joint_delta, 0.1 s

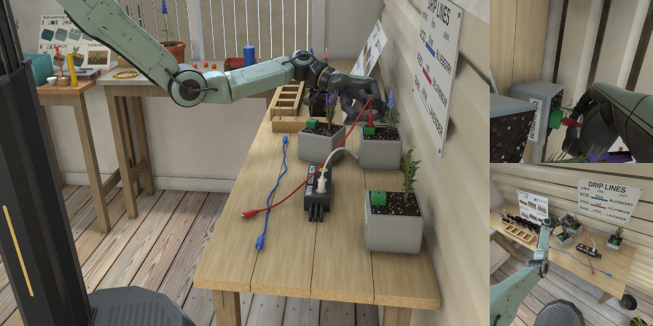R joints -14 35 63 -63 -61 1, 821 -26 938, 15 -87 -48, 99 12 8, 1, tips 21 41 127, 24 69 130, 8 54 76, -14 52 68. Torso joints 640. Base. Camera 385 -1157 1385, 7 90 -43, 99 -10 -5

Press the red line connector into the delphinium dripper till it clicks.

R503501483506511491499t504521489i504479487m500500500r500500500 B500500500
